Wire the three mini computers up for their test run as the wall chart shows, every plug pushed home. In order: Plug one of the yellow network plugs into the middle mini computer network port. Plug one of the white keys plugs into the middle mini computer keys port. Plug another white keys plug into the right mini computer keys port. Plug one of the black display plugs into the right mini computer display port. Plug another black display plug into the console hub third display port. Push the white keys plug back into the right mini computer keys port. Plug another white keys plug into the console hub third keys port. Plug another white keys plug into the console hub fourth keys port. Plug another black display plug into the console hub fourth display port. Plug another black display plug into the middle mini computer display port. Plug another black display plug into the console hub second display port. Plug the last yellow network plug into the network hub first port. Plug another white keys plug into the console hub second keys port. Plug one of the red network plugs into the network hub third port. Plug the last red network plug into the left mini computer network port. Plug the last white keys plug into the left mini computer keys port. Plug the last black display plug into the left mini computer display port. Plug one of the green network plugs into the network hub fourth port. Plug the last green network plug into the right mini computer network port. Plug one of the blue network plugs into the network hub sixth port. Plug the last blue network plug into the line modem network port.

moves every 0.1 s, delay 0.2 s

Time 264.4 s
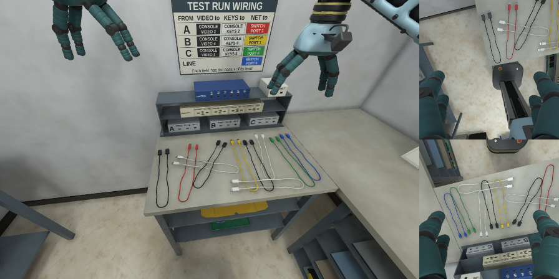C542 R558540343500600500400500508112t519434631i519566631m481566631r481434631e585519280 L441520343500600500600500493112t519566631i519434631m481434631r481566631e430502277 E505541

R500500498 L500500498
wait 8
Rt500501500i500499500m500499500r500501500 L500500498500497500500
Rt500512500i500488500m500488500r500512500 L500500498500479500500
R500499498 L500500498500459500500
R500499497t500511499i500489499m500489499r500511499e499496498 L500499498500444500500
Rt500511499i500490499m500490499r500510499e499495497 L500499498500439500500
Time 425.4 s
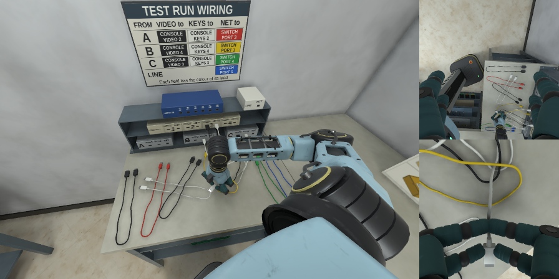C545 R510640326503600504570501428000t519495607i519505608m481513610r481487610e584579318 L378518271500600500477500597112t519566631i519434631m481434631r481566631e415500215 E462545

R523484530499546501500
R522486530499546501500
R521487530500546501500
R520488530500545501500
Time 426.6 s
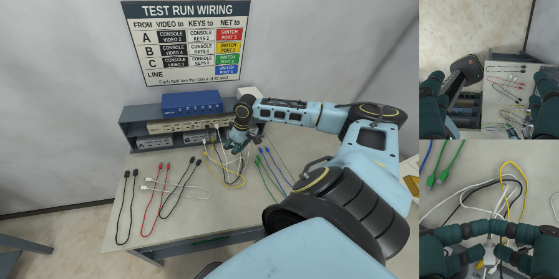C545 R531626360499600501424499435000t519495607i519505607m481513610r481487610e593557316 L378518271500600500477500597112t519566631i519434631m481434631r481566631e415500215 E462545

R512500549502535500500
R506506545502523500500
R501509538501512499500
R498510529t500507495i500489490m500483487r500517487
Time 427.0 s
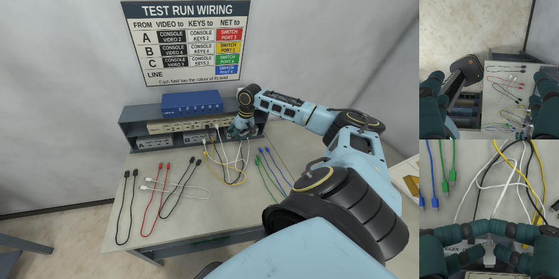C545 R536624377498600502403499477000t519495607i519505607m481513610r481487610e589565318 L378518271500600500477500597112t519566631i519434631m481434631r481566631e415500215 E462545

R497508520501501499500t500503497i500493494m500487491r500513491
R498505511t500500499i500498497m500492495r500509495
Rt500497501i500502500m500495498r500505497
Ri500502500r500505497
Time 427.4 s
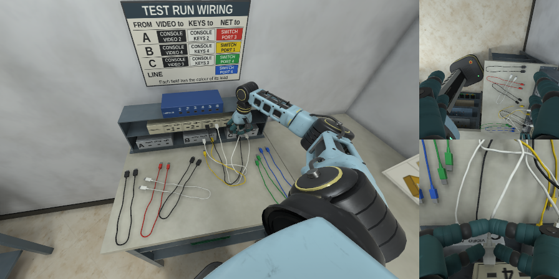C545 R536628387498600502401499484000t519494607i519505608m481513610r481487610e581574322 L378518271500600500477500597112t519566631i519434631m481434631r481566631e415500215 E462545

hold
Rt500502498i500498497m500491494r500509494
Rt500507495i500490492m500484488r500516488
Rt500510491i500485486m500479481r500521481
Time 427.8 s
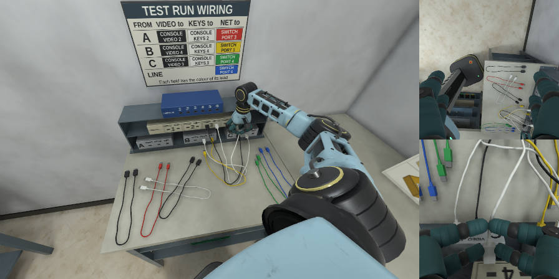C545 R536628388499600503401499483000t519492608i519507608m481514611r481487611e579574323 L378518271500600500477500597112t519566631i519434631m481434631r481566631e415500215 E462545

Rt500508493i500488489m500480483r500520483
Rt500504497i500493494m500485488r500515488
Rt500500499i500498499m500489493r500511493
Rt500497501i500503501m500494496r500506496
R499499498t500497502i500504502m500495497r500505497
Ri500504502
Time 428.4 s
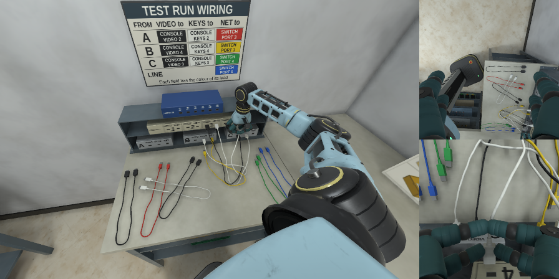C545 R536628388499600503401499483000t519493606i519504606m481513610r481487610e579574323 L378518271500600500477500597112t519566631i519434631m481434631r481566631e415500215 E462545

Rt500501499i500499499m500491494r500508494
Rt500507495i500490493m500484488r500515488
R500498500t500511491i500484486m500479481r500521481
R498497504500499499500t500509493i500487488r500521482
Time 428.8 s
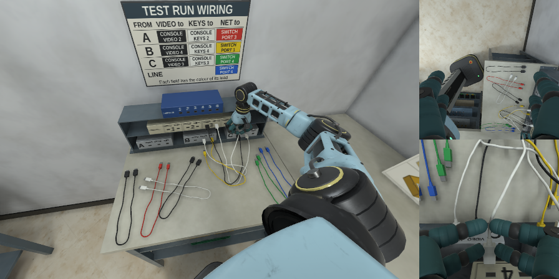C545 R535628388499600503401499483001t519491608i519508607m481514611r481487610e579575323 L378518271500600500477500597112t519566631i519434631m481434631r481566631e415500215 E462545

R497497506t500505496i500492493m500483486r500517486
R497497507t500502499i500497497m500487491r500513491
R498498506t500499501i500501501m500491495r500508495
R499498506t500496503i500505503m500495498r500505498
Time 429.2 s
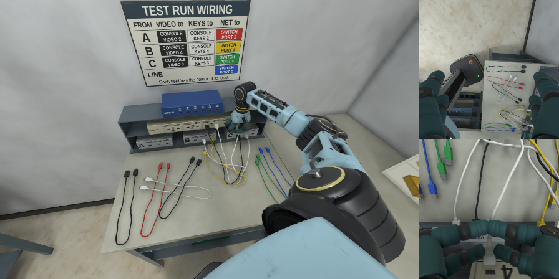C545 R535628389500600503402500482000t519494605i519504605m481513610r481488610e577575324 L378518271500600500477500597112t519566631i519434631m481434631r481566631e415500215 E462545

R499499506m500495497
R499498506t500498501
R498498507t500504497i500494496m500488491r500512491
R498499508t500510493i500487489m500481485r500519485
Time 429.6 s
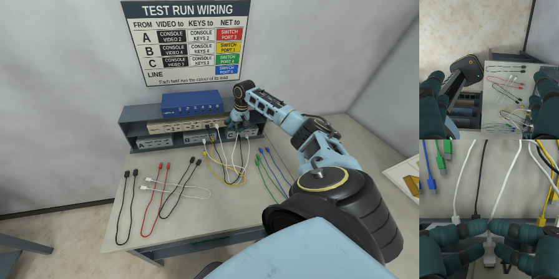C545 R534627392500600502402500482001t519491608i519508607m481514611r481486611e575576325 L378518271500600500477500597112t519566631i519434631m481434631r481566631e415500215 E462545

R498499509t500511491i500484486m500479481r500521481
R498500509t500509494i500487490
hold
R499501506t500509494m500480482r500520482
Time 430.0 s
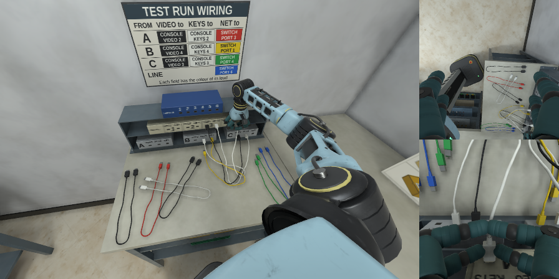C545 R534627394500600503402500482000t519494605i519504604m481513610r481487610e572576327 L378518271500600500477500597112t519566631i519434631m481434631r481566631e415500216 E462545

R500500502i500487490
R500500498
R501500496t500509493
hold
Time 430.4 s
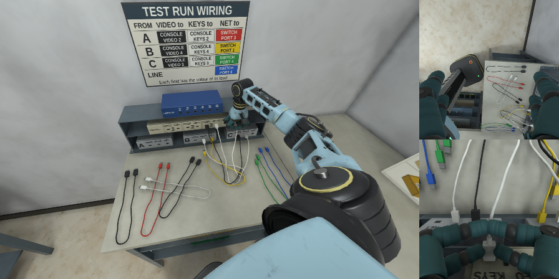C545 R533627396500600503402500482000t519494606i519504605m481513610r481487610e571576328 L378518271500600500477500597112t519566631i519434631m481434631r481566631e415500217 E462545

R500499497t500510493i500486489
hold
hold
Ri500486488
